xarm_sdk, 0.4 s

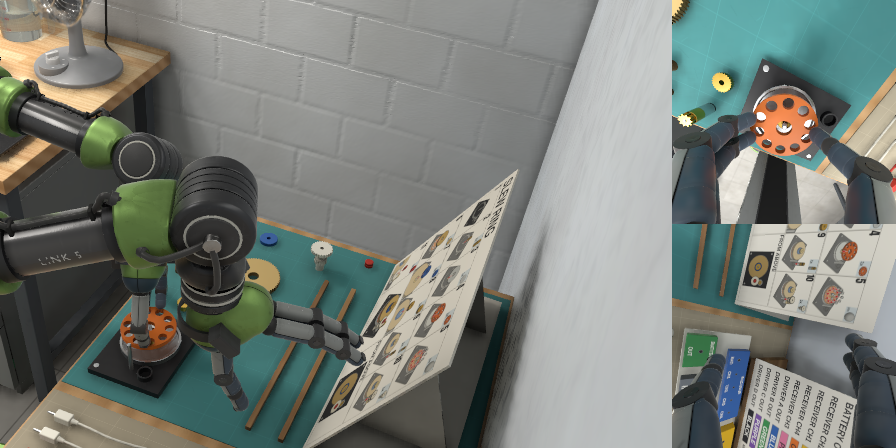R 639 -48 234, 59 19 -78, 75 23 62, 126, tips 0 -75 146, 12 74 147, -12 74 147. L 386 121 61, 0 0 -100, 26 -97 0, 58, tips 0 36 145, 12 -38 147, -12 -38 147. Camera 736 -551 854, -11 77 -62, 97 23 11
right.set_servo_cartesian([638.9, -47.8, 233.9, 141.4, -0.2, 107.6])
right.set_gripper_position(850)
right.move_thumb(0.0, -74.9, 145.6)
right.move_index(11.5, 73.7, 146.7)
right.move_middle(-11.5, 73.7, 146.7)
left.set_servo_cartesian([385.7, 121.2, 61.0, -179.9, -0.1, 15.2])
left.set_gripper_position(388)
left.move_thumb(0.0, 36.5, 145.4)
left.move_index(11.5, -38.1, 146.7)
left.move_middle(-11.5, -38.1, 146.7)

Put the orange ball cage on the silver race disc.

right.set_servo_cartesian([639.2, -48.0, 233.8, 141.5, -0.2, 107.6])
right.move_index(11.5, 73.6, 146.8)
right.move_middle(-11.5, 73.6, 146.7)
left.set_servo_cartesian([388.6, 121.6, 55.6, -179.7, 0.0, 16.1])
left.set_gripper_position(288)
left.move_thumb(0.0, 25.6, 143.6)
left.move_index(11.5, -29.6, 145.8)
left.move_middle(-11.5, -29.7, 145.8)
